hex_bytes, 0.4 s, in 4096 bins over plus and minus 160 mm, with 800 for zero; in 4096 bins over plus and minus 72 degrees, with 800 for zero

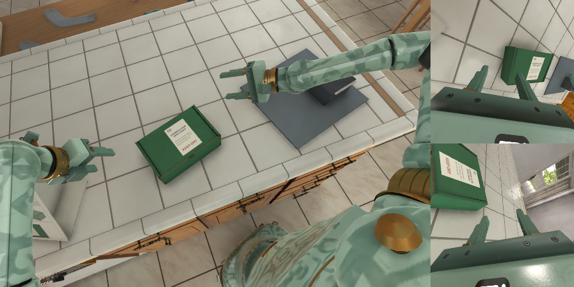R 9 545 449, -92 34 18, -24 -87 43, 60. L -335 540 209, 21 91 37, 78 -38 50, 60. Base. Camera 1648, -5 91 42, 100 5 0

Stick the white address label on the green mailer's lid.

done
